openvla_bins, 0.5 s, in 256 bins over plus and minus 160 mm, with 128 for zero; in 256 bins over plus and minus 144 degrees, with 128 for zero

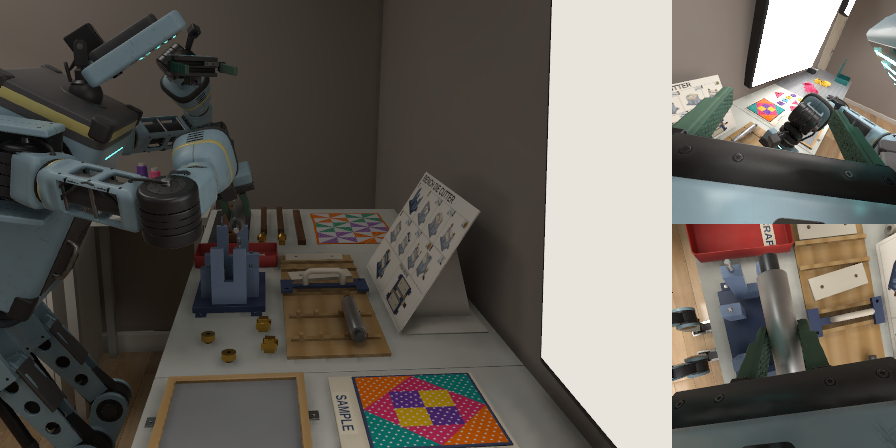R -222 -25 1399, 16 70 70, 96 -26 4, 31. L -291 -355 1414, 59 29 -75, -80 12 -58, 110. Base. Camera 554, 2 -96 -26

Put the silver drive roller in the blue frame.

110 139 149 128 128 128 0 128 128 128 128 128 128 255 128 128 128
